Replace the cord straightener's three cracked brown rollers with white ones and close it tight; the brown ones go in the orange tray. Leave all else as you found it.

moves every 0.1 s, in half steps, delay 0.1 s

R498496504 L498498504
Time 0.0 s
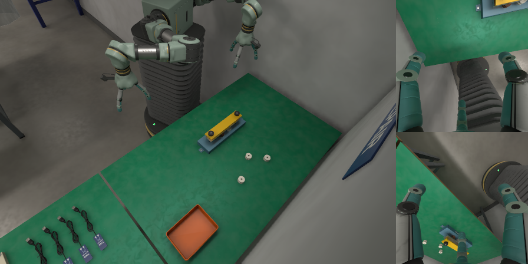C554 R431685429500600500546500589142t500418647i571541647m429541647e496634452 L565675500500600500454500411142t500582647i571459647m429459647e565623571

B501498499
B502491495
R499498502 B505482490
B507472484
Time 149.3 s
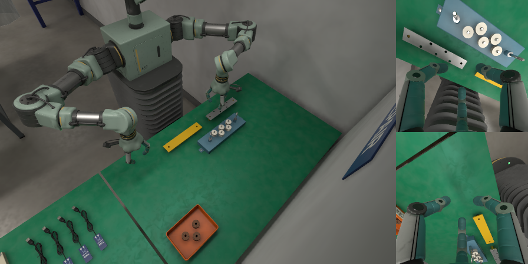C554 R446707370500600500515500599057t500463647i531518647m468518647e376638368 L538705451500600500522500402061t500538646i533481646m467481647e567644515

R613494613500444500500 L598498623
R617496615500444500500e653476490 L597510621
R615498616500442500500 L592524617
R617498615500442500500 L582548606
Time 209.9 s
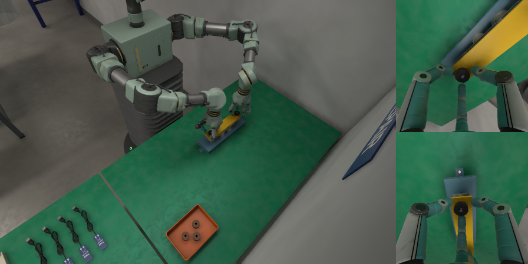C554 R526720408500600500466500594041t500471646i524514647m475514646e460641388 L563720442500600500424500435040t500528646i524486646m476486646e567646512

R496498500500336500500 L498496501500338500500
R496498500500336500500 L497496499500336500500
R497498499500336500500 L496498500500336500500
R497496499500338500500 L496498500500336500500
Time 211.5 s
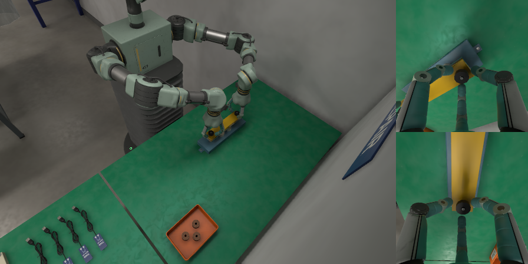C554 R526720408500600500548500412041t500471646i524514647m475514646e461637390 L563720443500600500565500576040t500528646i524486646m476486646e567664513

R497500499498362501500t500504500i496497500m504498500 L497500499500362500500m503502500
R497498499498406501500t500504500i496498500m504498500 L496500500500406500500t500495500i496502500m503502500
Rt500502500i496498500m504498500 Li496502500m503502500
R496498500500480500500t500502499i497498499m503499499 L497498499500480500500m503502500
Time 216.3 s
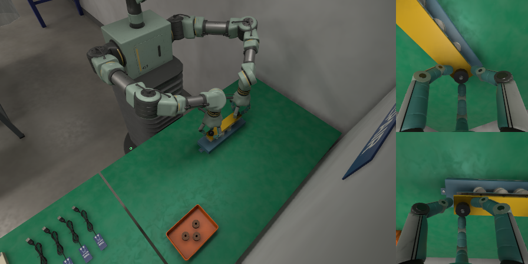C554 R526721408500600499592500540041t500472647i524514646m475514647e460647387 L563721442500600500431500572040t500528647i525486646m476486646e566641510

R497494502500346500500 L498492501500346500500
R497494502500340500500 L498492501500340500500
R497494499501340502500 L497494499500338500500
R497496499501338502500 L497496499500338500500
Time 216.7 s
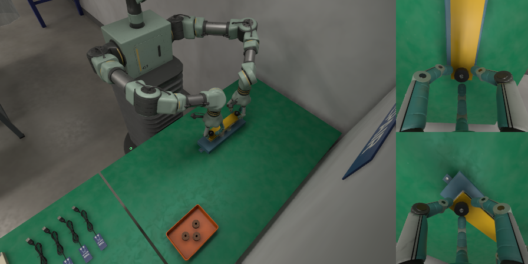C554 R526720408500600499536501593041t500472647i524514646m475514647e460644388 L563720442500600500400500502040t500528647i525486646m476486646e566643511

R497496499501338502500 L497496499500338500500
R497496499500338500500 L497496502500338500500
R496496500500338500500 L497496502500338500500
R497496502500338500500 L497496502500336500500
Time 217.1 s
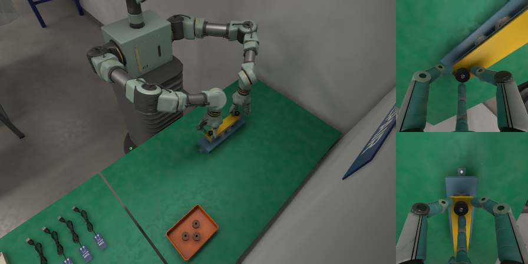C554 R526720408500600500457500590041t500472647i524514646m475514647e460642389 L563720443500600500431500428040t500528647i525486646m476486646e567646512

R497498502500336500500 L497496499500336500500
R497496502500336500500 L497498499500336500500
R497496499500336500500 L497496499500338500500
R497496499500338500500 L496498500500338500500
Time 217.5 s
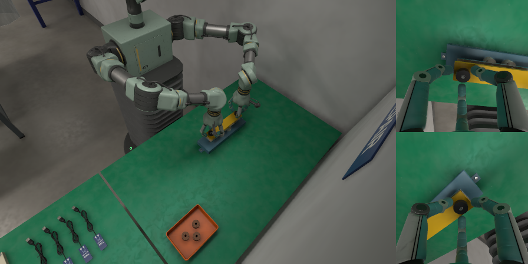C554 R526720408500600500404500529041t500472647i524514646m475514647e461640389 L563720442500600500506500400040t500528647i525486646m476486646e567650512

R497498499500338500500 L496496500500338500500
R496498500500338500500 L496498500500338500500
R496498500500338500500 L498496501500338500500
R496496500500338500500 L498496501500338500500
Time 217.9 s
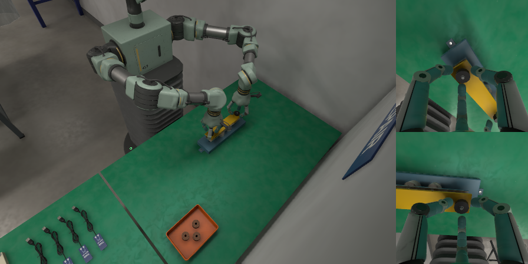C554 R526720408500600500413500450041t500472647i524514646m475514647e461639390 L563720442500600500577500436040t500528647i525486646m476486646e567654513

R497496499500338500500 L498496501500338500500
R496496500500338500500 L496498500500336500500e498540497
R496498500500336500500 L496498500500336500500
R496498500500336500500 L497498499500338500500
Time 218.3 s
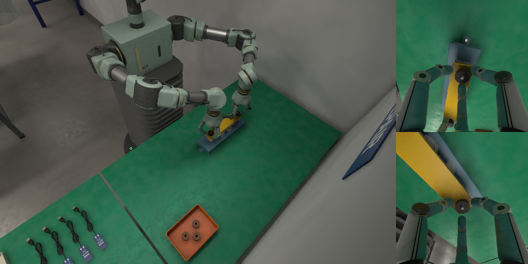C554 R526720408500600500477500403041t500472647i524514646m475514647e461637390 L563720443500600500599500513040t500528647i525486646m476486646e567658513

R497500499498336501500 L497498499500338500500
R498500501499338503500 L497500499500338500500
R498500501499338503500t500505500i496498500m505498500 L497500499500338500500t500495500i496502500m504502500
R497500502501338502500 L498502501498338501500
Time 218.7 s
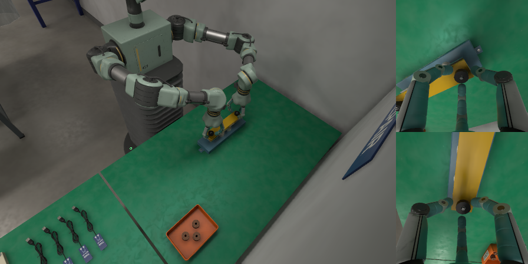C554 R526720408500600499556500417039t500473647i524514646m476514647e462637391 L563720442500600500558500582039t500527647i525487646m476486646e567664513

R496500500500362500500t500505500i496498500m505497500 L498500501498362501500t500495500
R496500500500406500500t500505500i496498500m505497500 L497498502500406500500t500495500i496502500m504502500
Ri496498500 L496498500500450500500i496502500m503502500
R497498499t500502499i498499499m502499499 Li496502500m503502500
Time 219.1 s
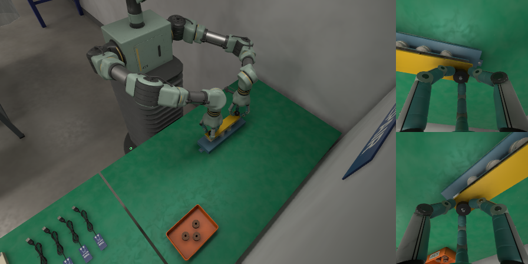C554 R526720408500600499593500462028t500479647i520512647m481511647e462636391 L563720443500600500503500600028t500520647i520489647m481489646e566668513

Rt500504498i494496497m507496497 Lt500498499i498501499m502501499
R497498499500498500500t500509496i488492494m513493494 L497498499500498500500t500494497i493504496m507504496
Rt500511495i484490492m516491492 Lt500490495i487507493m513508493
Rt500508496i487493493m513493493 Lt500489495i484508492m515509492
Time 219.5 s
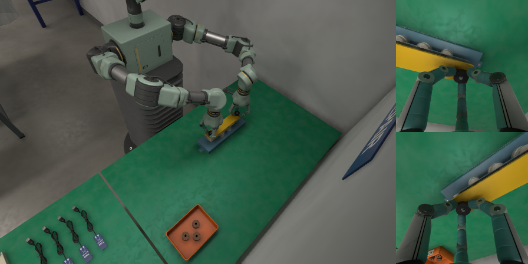C554 R526721408500600499594500465023t500482645i518510646m483509646e462636391 L563721442500600500500500600024t500518646i519490646m483490645e566668513

Rt500506497i490495495m510495495 Lm514508493
R496496500500524500500t500508496i487493493m514493493 L496494500500524500500t500486493i480510489m518510490
R496496500500568500500t500509496i486493493m514493492 L497494502500568500500t500485492i479511488m519510489
R497496502500612500500m515493492 L497494502499612498500m520510489
R497496502499642498500i485493493m514492492 L497494502499642498500
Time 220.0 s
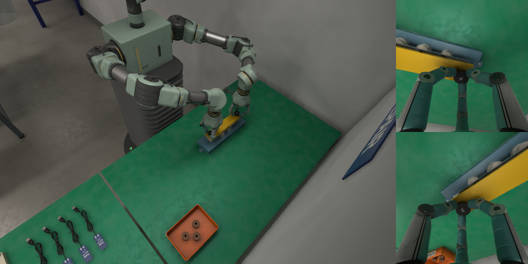C554 R526721408499600499587500451023t500482645i519510646m483510646e462637391 L563721442499600500515500599023t500517645i518490645m483491645e567667513

R496496500499656498500 L496494500499656498500
R496496500499660498500t500511495i483494492m515491492 L496494500502660499500t500488495i483511491m518508491
R496496500501662497500t500512494i480493490m517489490 L496494500502662499500t500487493i482512489m520508489
R494496499499662498500t500514493i478492488m519488488 L497494502502662499500t500485493i481513489m522509488
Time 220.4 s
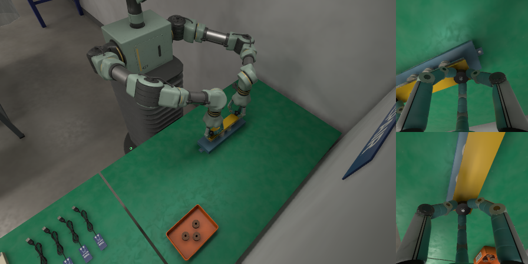C554 R526721408499600499529500404023t500482645i519509646m484510646e462637391 L563721442500600499580501561023t500517645i517490645m482491645e567661513

R494496499499664498500t500515493i477492488 L495494503500662500500
R494496499499664498500 L495494503500662500500
R493494500499664498500 L496494505500662500500
R492494498499662498500 L496494505499662498500
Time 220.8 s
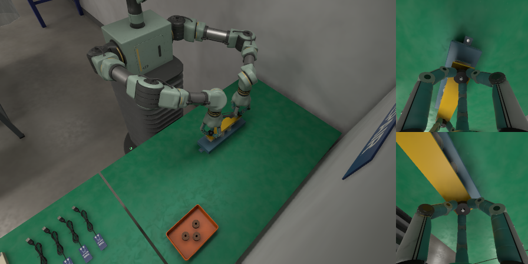C554 R526721408500600500450500414022t500482645i519509645m483509645e461638390 L563721442500600499599500483023t500518645i517490645m482491645e567656513

R492494498500662500500 L496494505499662498500i482512489m523507488
R492496498500664500500 L496494505501662497500
R491496501500664500500 L496494505501662497500
R491496501500664500500t500516492i478494489 L497494507501662497500
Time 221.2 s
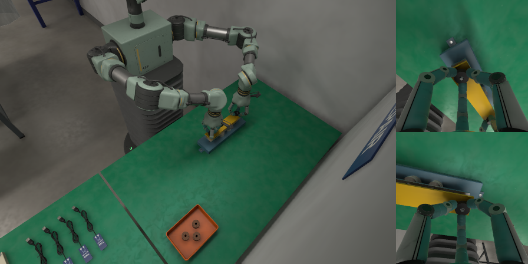C554 R527721408500600500403500478022t500481646i518508645m483508645e461640390 L563721442500600499555499416023t500518646i517490645m482491645e567652512

R491494501500664500500 L497494507502662499500
R491494501500664500500 L499494506502662499500
R491494501500664500500 L499494506502662499500
R491494504500664500500 L500494504499662498500
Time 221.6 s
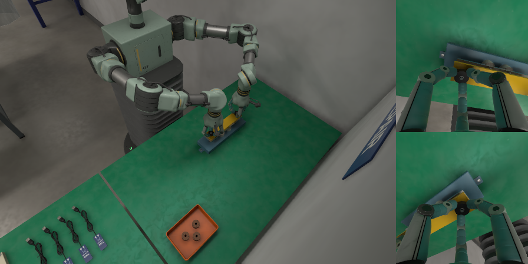C554 R526721407500600500418501557022t500481646i517509645m482508645e461641389 L563721442500600500476500403023t500518646i518491645m483491645e567648512

R491494504500662500500 L500494504499662498500
R492494503500662500500 L500494504499662498500m521506489
R492494503500662500500 L500494504501662497500
R493494504502664499500 L500494504501662497500
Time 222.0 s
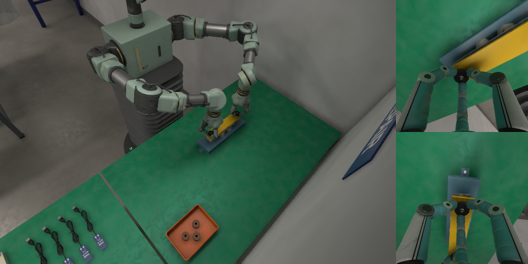C554 R526721407500600499485501599022t500481645i516509645m481508646e460643388 L563721442499600499413499451023t500518646i518491645m483492645e567645512

R493494504502664499500 L499494503501664497500
R493494504502664499500 L499494503501664497500
R493494504500648500500i478497489m520485487 L499494503500648500500t500484492i482514489m523503489
R493494504500618500500i477499489m518482487 L499494503500618500500i484517488m524501488
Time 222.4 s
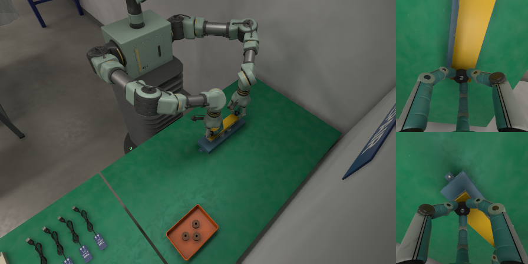C554 R526721407500600499562500578022t500483645i519505645m484514646e460645387 L563721442500600500405500531023t500518646i516487645m481495645e566642511

R496494505500590500500i476501489m516479488 L501494502500590500500i486520488m526499488
R497496502500468500500i475503489m515477488 L497496502499468498500i487523488m526498488
Ri474504489m514476488
Ri474504489m514475487 Li488524488
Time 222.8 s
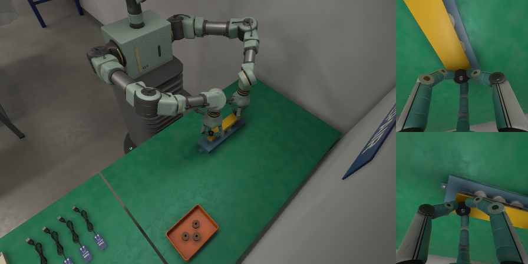C554 R526721407500600499585501553022t500483645i519505645m485515646e460646387 L563721442499600500421500561023t500518646i515486645m483491645e566641511

L496496500500462500500
Lt500484491m519507490
Rt500507497i490498496m511490495 Lt500492496i490509495m508505496
Rt500501500i501499500m501501500 Lt500500501i499499500m498501500
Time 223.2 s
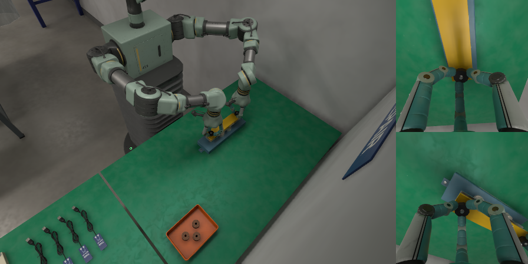C554 R526721408500600499570501571022t500483645i516508645m480511646e460645387 L563721443500600499409500541023t500518646i519489646m488486644e566642511

R499494498t500499500i502500500m500502500 L494494499t500501500i500498500m497500500
R499494498t500498500i502502500m498502500 L496492500t500503500i502498500m497499500
R499480498t500496500i503502500m497502500 L496480500t500504500i503499500m497499500
R497458499t500491500i507505500m493503500 L497456502t500509500i507497500m492498501
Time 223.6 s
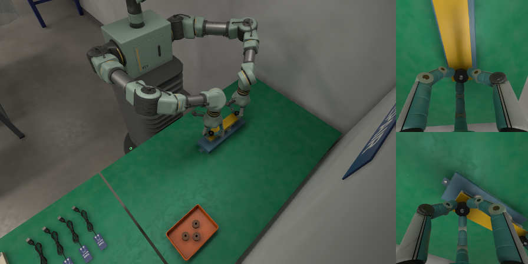C554 R526721408500600499570501571027t500481645i519508646m480513647e460645388 L563720442500600499409500541029t500521646i520487646m484485645e566642511

R492432503500498500500t500483501i515511500m488506500 L494432506500498500500t500516500i513494500m484494501
R483414506500494500500i512510501m490505500 L491414513500494500500i511495500m486496501
R464412514500484500500i508506501m493503500 L484412531500484500500t500509500
R440422524500472500500t500496500 L473422555500472500500
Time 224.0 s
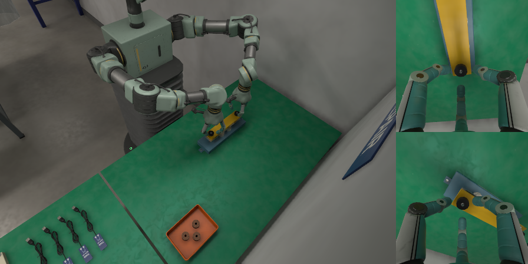C554 R525712408500600499569501572056t500465646i532518646m469519647e458638387 L562712443500600499408500540056t500536646i531482646m470481646e566636513

R418438531500462500500 L463436576500460500500m498500500
R405452537500454500500 L457452592502454499500
R399460539500450500500 L454460598502450499500
R396466541501448502500 L452466600502448499500
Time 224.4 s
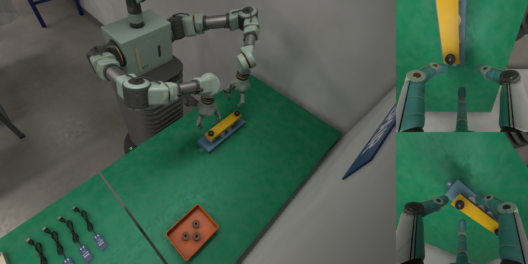C554 R514703412501600499555501584059t500462646i533519647m467519647e450631383 L558702454500600499402500522059t500538646i533481646m468481646e566632525

R401468538501450502500 L454468596500450500500
R408474535501456502500 L458472586501454502500
R427478528501466502500 L468476568501466502500
R453486519501478502500 L478484543501478502500
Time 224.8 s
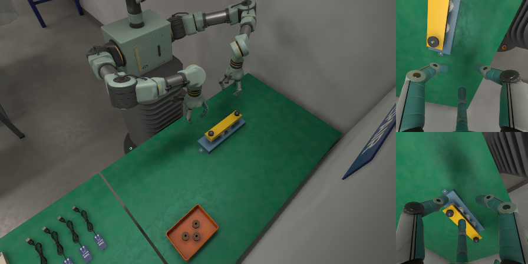C554 R500698418501600499533501595059t500462646i533519647m467519647e442627379 L551698468500600499400500497060t500538646i533481646m467481646e566631537

hold
hold
R496498500500498500500
hold
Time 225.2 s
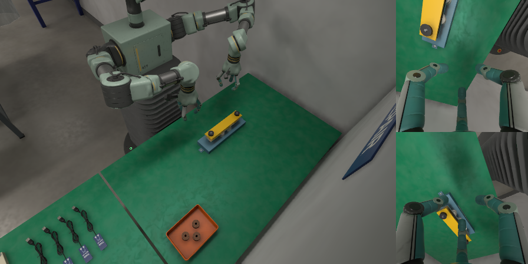C554 R496697419500600499526501597059t500462646i533519647m467519647e440626379 L550697471500600499400500490060t500538646i533481646m467481646e566631540

hold
hold
hold
L498498501
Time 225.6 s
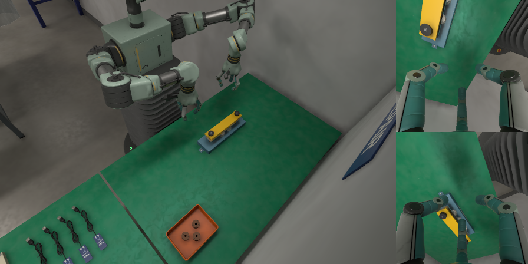C554 R496697419500600499525501597059t500462646i533519647m467519647e440626379 L550697471500600500400499490060t500538646i533481646m467481646e566631540

R498498501
hold
hold
L497496502
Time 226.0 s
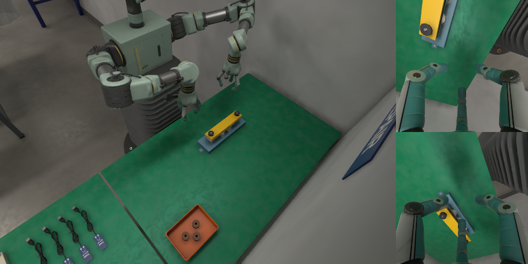C554 R496697419500600499526501597059t500462646i533519647m467519647e441626379 L550697472499600500400499490060t500538646i533481646m467481646e566631540

hold
hold
hold
hold
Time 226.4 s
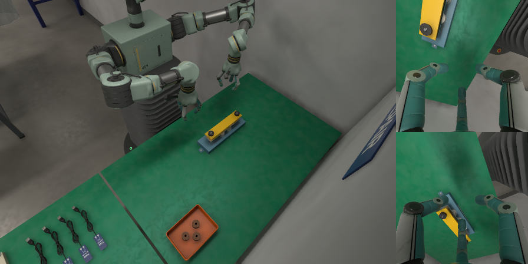C554 R497697419500600499526501597059t500462646i533519647m467519647e441626379 L550697472499600500400499490060t500538646i533481646m467481646e566631540

done
